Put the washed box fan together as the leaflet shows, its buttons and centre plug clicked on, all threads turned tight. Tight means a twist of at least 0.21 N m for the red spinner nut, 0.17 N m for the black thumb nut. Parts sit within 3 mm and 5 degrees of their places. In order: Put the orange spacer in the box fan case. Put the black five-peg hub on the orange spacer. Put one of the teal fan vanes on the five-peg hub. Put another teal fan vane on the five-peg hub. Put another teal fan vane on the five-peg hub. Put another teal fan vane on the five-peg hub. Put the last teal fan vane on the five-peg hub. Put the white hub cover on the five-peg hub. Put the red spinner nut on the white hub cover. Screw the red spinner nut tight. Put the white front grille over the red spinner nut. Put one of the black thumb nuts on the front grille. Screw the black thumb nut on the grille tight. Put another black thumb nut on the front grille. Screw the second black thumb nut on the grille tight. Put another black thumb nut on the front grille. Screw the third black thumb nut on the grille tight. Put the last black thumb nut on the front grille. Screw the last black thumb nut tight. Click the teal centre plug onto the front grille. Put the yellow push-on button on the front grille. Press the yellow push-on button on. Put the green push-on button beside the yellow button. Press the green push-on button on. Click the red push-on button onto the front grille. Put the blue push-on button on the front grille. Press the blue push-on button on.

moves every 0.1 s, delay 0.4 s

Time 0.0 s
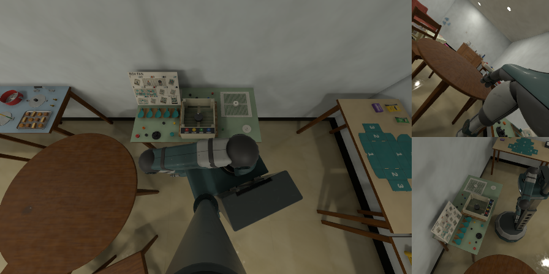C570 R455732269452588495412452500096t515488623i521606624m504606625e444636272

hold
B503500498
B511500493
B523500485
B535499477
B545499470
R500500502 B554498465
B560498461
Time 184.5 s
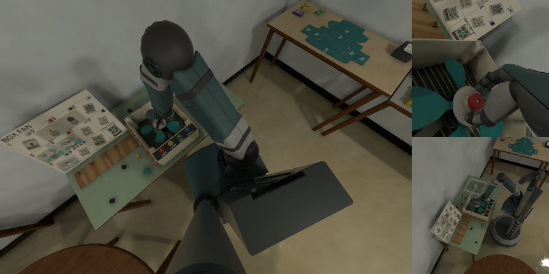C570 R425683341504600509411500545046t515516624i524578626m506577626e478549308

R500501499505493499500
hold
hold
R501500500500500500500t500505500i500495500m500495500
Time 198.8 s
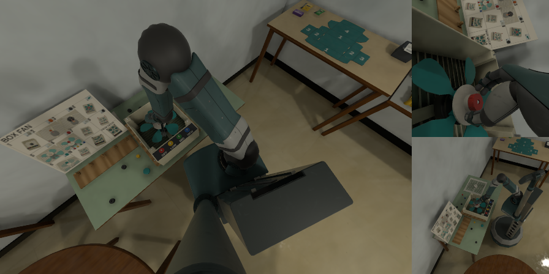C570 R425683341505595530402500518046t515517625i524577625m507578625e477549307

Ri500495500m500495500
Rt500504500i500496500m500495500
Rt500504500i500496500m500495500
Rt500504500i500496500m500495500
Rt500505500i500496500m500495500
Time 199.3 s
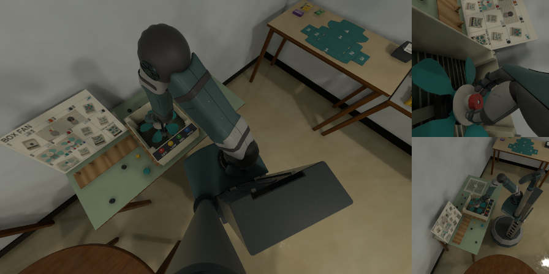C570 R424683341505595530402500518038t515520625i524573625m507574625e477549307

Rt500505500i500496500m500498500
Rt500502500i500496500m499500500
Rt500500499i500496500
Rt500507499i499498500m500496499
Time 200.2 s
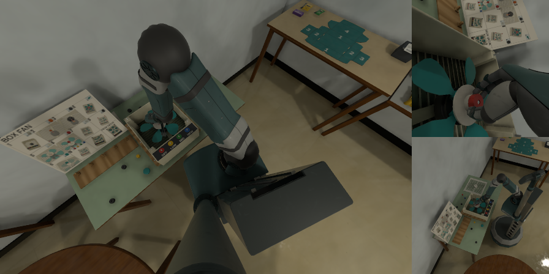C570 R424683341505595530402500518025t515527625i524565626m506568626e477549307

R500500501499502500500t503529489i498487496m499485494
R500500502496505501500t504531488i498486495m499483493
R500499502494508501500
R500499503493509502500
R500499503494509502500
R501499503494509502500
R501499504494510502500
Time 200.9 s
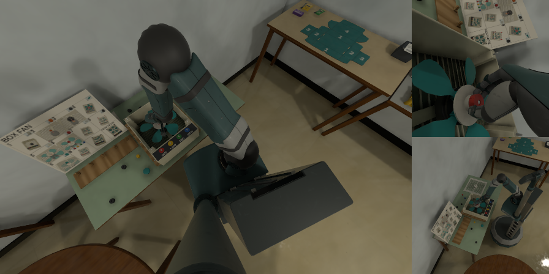C570 R424683341505596527402500521022t514528624i523563625m506567625e477549307

R501499504494510503500t508532487i498489496
R502499504494510503500
R502499504494510503500
R501499504494510503500
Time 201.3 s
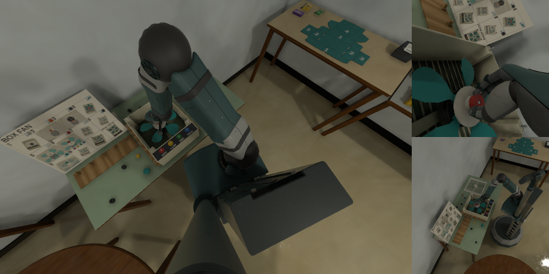C570 R424683340506598518405500533022t512528624i523562625m506567625e477549308

R501499504494510503500t512532487
R502499504494510503500
R502499505495510503500
R502499505495510504500
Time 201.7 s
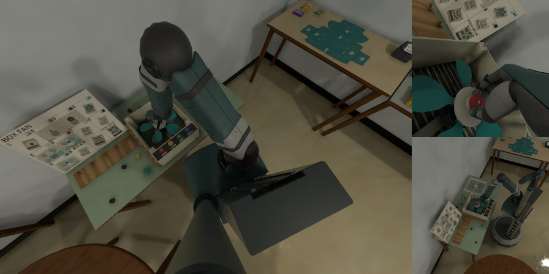C570 R424683341504600508411499545021t510528624i524562625m505567625e478549308

R502499505495511504500t515532488
R502499504495511504500
R502499504495510504500
R502499504495510505500
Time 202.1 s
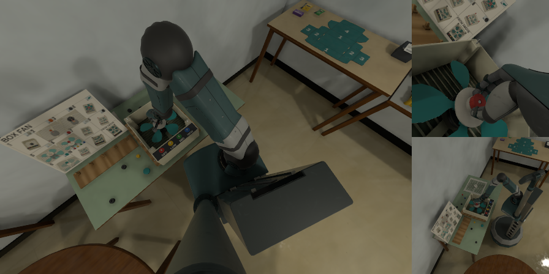C570 R424683341500600500417500556021t509529624i524562625m505567625e478549309

R502499504495510505500t516532487i497488495
R502499504496508504500
R502499504498505502500
Rt518532487i497487495
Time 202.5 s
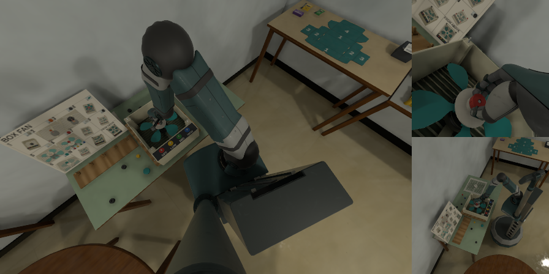C570 R424683341494600493425500566021t509529624i524562625m505567625e478549309

hold
Rt518533487i497485495
Rt510517496i498492498m500491497
Rt499500500i499500500m500499500
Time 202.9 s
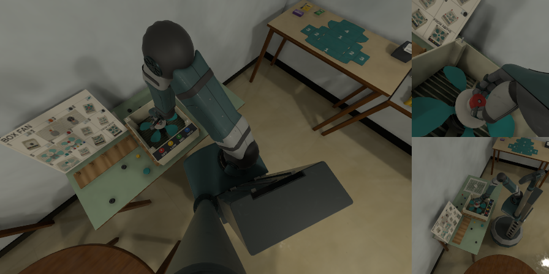C570 R424683341488599490432500573021t508529624i525563625m505567625e478550310

Rt500498500i500502500m500502500
Rt500497500i500504500m500505500
Rt502490500i500511500m500511500
Rt505487500i500512500
Rt505491500i500508500m500505500
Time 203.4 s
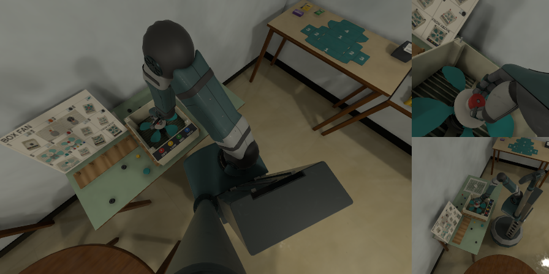C570 R424683341488599489432500574024t509527624i524564625m506567626e478550310

Rt504497500
Rt502501500
Rm501500500
R501494502t501501500
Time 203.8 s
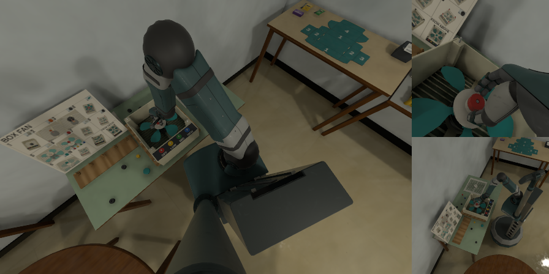C570 R424683342488599489433500574045t512516625i524576625m506577626e478549310

R503482506500502500500
R508475516500505501500t501493500i499508500m500508500
R516475530499509501500t500493500
R521482542499512500500
R523489549499514501500
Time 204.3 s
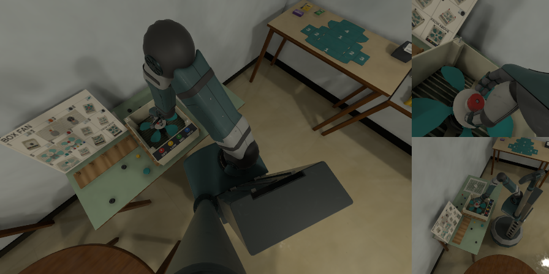C570 R425682342488599489433500574046t515516624i524577625m506578626e479549310

R524495552499514502500
R525499553500514502500
R526502552500514502500
R527504552499514502500
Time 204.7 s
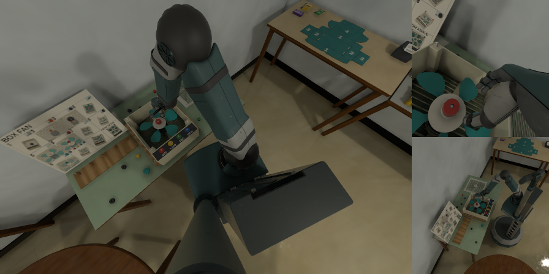C570 R430673353486598490442500581059t515510624i523584625m506585626e487543310

R527506552499513502500
R526508551500512502500
R526510551500512502500
R526512550500511502500
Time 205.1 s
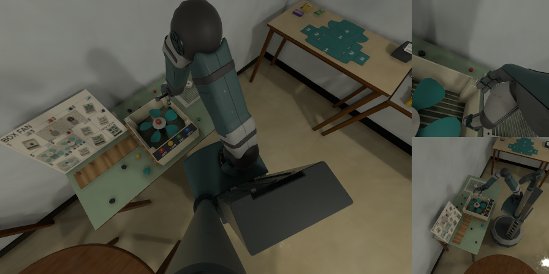C570 R439672375481598492460500592061t515509624i523584625m506585626e492546318

R526515550500511502500
R525515550500510502500
R525516549500510501500
R525515548501509501500
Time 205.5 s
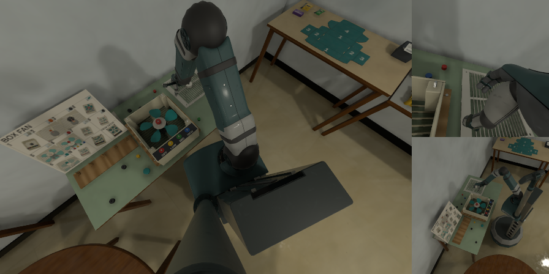C570 R449675396477597495478500598061t515509624i523585625m506585626e495552328

R522513542501507501500
R516510532501505501500
R511506520501503501500
hold
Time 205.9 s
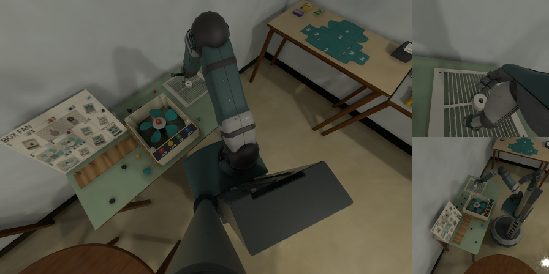C570 R459681417474597498493501600061t515509624i523585625m506585626e499562340

R502500502
R501500500500500500500
hold
hold
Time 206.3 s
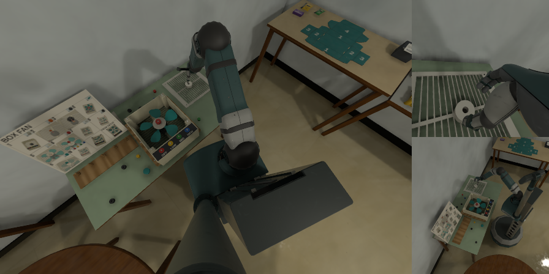C570 R465686431473596500501500600061t515509624i523585625m506585626e501570346

R497515501
R494529502500500501500
R494537502
R497535501
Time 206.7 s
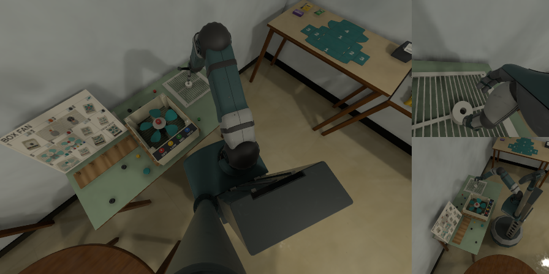C570 R466686432473596501502500600061t515509624i523585625m506585626e502570347

R499528500
R500519500
R500509500
hold
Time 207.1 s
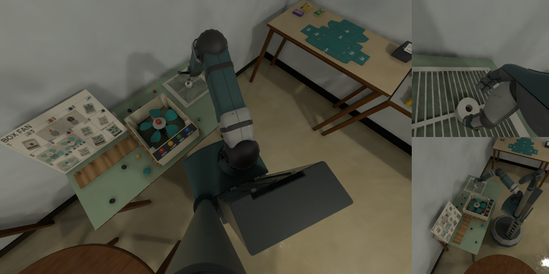C570 R464696432472596500502500600061t515509624i523585625m506585626e500578350

hold
Rt500506500i500495500m500495500
hold
Rt500506500i500495500
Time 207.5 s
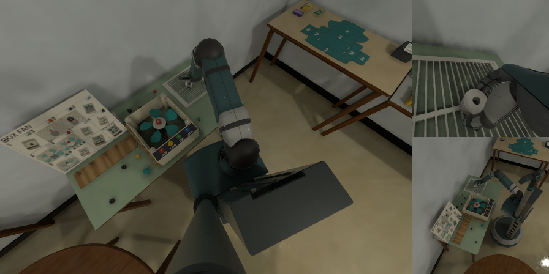C570 R463704432472596501502500600061t515509624i523585625m506585626e499585353

Rt500499500i500495500m500495500
Rt500499500i500495500m500494500
Ri500495500
Ri500495500m500494500
Ri500495500m500494500
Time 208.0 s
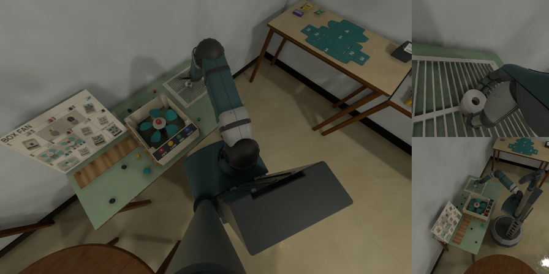C570 R464704432472596501502500600053t515513625i523579625m507582626e499585353

Ri500495500m500494500
Rt500501500i500501500m500494499
Rt500501500m500494499
Rm500494500
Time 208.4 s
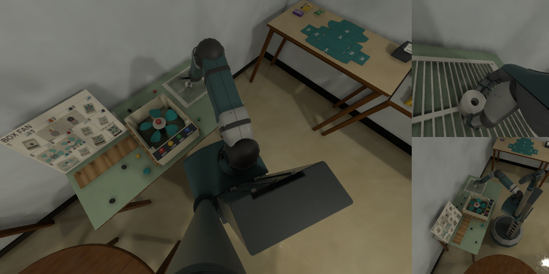C570 R464704433472596501502500600050t515511625i523573625m507578626e499585353

Rm500495500
Rm499494500
Rm499494500
Rm499494500
Rt500502500m500494499
Rm500493499
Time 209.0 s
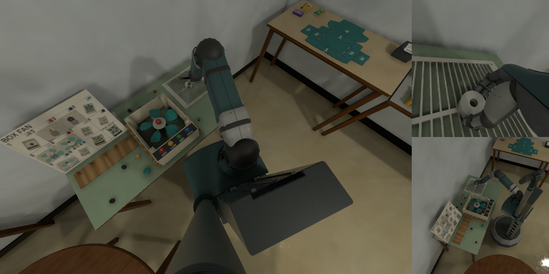C570 R464704433472596501502499600049t515509625i523574625m507572626e499585353

hold
Rt500502500m500494500
Ri500499500m500499500
Rt501510500i500496500m500497499
Rt501517499i500493499m499494498
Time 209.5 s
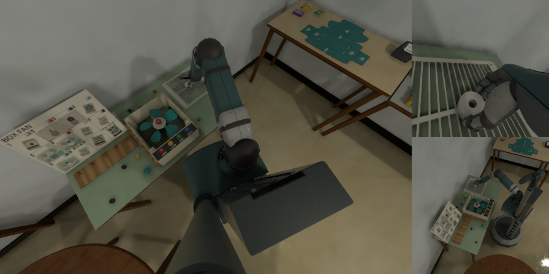C570 R464704433472596501502499600048t515508624i523574625m507567626e499584353

Rt501522498i499491498m499492497
Rt502520498m499491497
Rt502522497i499492498m500488496
hold
R501502502500496497500
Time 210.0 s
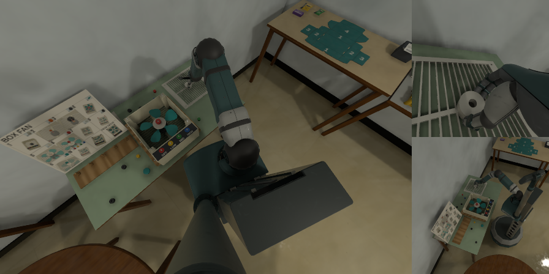C570 R464704432472596501502500600043t514510625i524570625m506565625e499584353

R501501503500492493500
R502501503500490491500
R503501503500490491500
R502501503501490491500
R502501503501489491500t498521497m499490496
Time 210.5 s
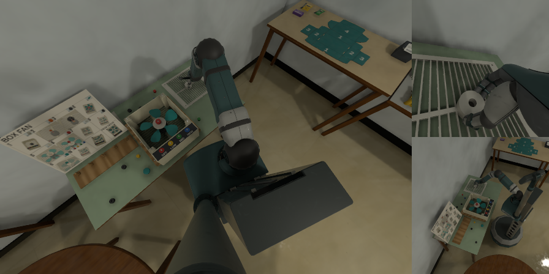C570 R464704433475597500498499600041t516510625i523569625m507565625e499585353

R502501503501489491500
R502501503502489492500t496520497
R502501503502489492500
R500501502503488492500
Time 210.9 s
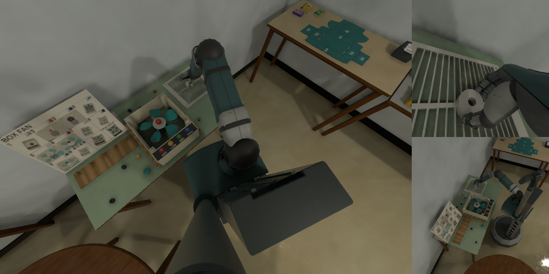C570 R465704434488599498483499599040t518511624i523569625m507563625e499585353

R500501501503488492500
R499501500503488492500
R498501500503489492500t494519497
R498500499504488493500
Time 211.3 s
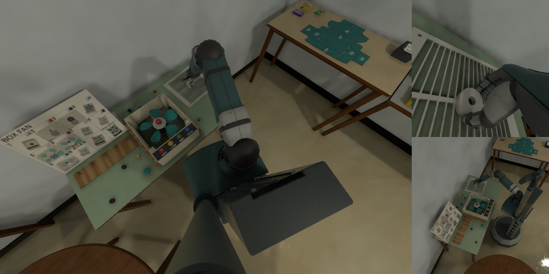C570 R467704436500600500468500595039t518512624i523569625m506562625e499586353

R497500498505488493500
R497501498505488493500
R497501499504489493500
R498501499504490494500t497514499i500493499m500494498
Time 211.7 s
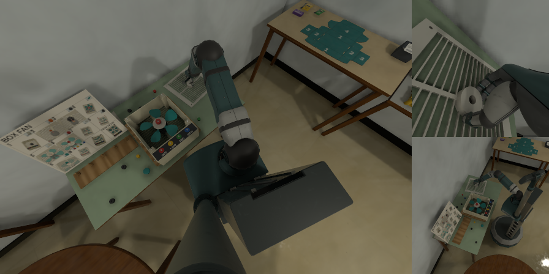C570 R467704436511599506452500588038t518512624i523570625m506562625e499586353

R499501499502494496500t499505500i500498500m500498499
Rt500499500i500501500m500501500
Rt502496500i499503500m500504500
Rt502494500i500506500m500506500
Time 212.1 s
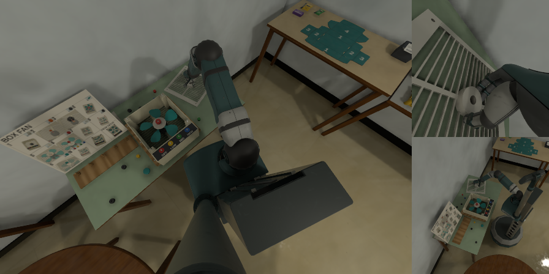C570 R467704436519597515439499579038t516512624i523570625m506562625e498586353

Rt502489500i500514501m500521500
R501501500t501494500i501516500
R501501500500500500500t500501500i501516500
R501500500500501500500t500506500i500504500
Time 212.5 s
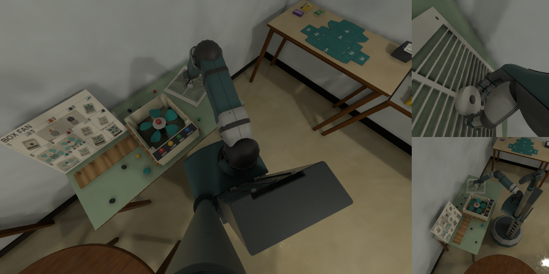C570 R467704436520596517436500577042t514511624i523571625m506564625e497586353

R501499501498505503500i500498500
R501499501496509506500
R501500502495512508500i500497500
R502500502494513509500
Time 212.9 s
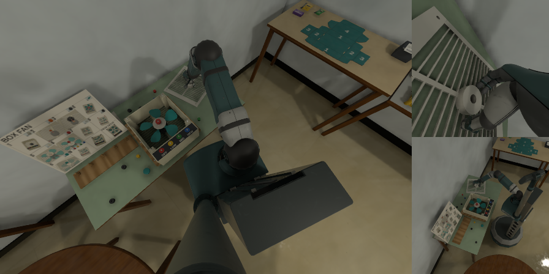C570 R467704435520596517436500577065t515505624i524588625m506584625e498586352

R502499502495514509500
R502499501495514509500
R502500501496513508500
R502500501497510507500
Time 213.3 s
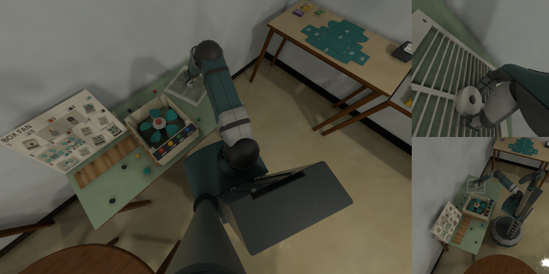C570 R467704436514599509447499585060t515509624i524584625m506584625e498586353

R501500500499506504500
hold
hold
hold
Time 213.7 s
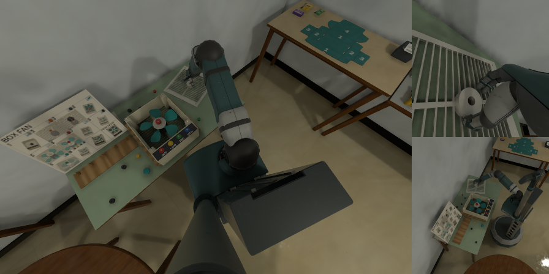C570 R467704436502600501465500594060t515509624i524584625m506584625e499587353

R497500497500499500500
R495500493
R495499493500500501500
R497499495499503503500
R499500497498508506500
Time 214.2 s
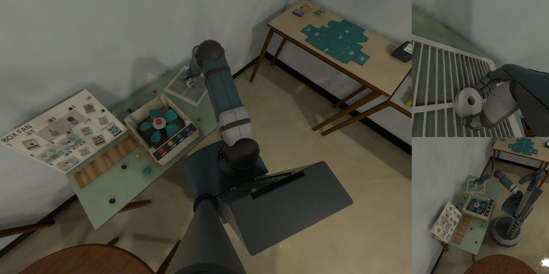C570 R467704436500600500468500595060t515509624i524584625m506584625e499586353

R501500499498512508500
R502500501498514510500
R502500501498514510500
R502501500498513510500
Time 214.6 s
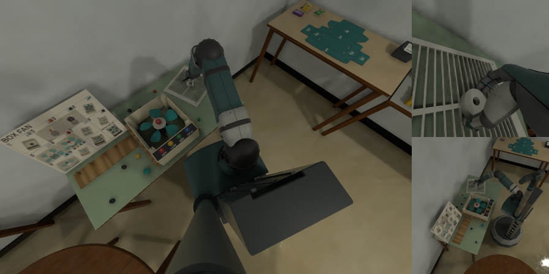C570 R465704433497600499471500596060t515509624i524584625m506584625e499585353

R502500499499511508500
R502500499500506505500
R501500500
hold
